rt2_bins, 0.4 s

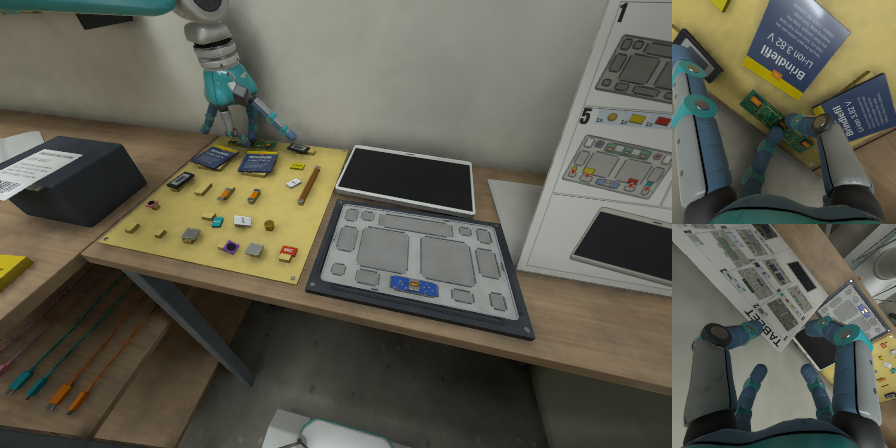R 442 -182 382, 10 -26 -96, 1 97 -26, 60, tips 0 -37 123, 36 0 123, 0 36 123, -36 0 123. L 570 289 22, 7 -7 -100, -100 3 -7, 8, tips 0 11 123, 95 0 110, 0 -11 123, -94 0 110. Base. Head 13 46. Camera 156 18 258, 68 16 -72, 22 -97 0

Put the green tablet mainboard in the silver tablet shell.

0 128 128 128 128 128 128 134 128 128 128 128 128 128 128 128 128 128 128 128 128 128 126 126 128 128 238 128 128 128 128 128 128 128 128 128 128 128 128 128 128 128 128 128
